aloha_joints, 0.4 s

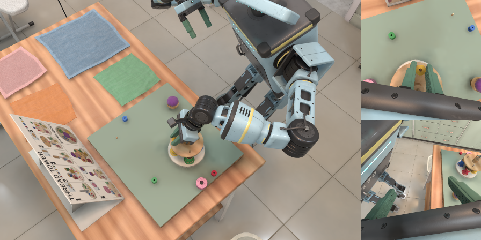R joints 100 32 -33 123 -61 89 -30, 326 -61 275, -21 74 -64, 83 48 28, 110. L joints 132 54 -95 100 -92 71 29, 597 273 141, 45 -16 -88, -33 -95 0, 20. Torso joints 417. Base. Camera 816 772 1202, -22 -46 -86, -90 43 0
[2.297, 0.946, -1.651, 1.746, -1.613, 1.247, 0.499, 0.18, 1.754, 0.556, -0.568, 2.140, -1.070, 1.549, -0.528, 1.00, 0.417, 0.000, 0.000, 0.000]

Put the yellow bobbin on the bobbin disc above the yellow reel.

[2.282, 0.950, -1.656, 1.755, -1.627, 1.232, 0.505, 0.09, 1.754, 0.556, -0.568, 2.140, -1.070, 1.549, -0.528, 1.00, 0.417, 0.000, 0.000, 0.000]
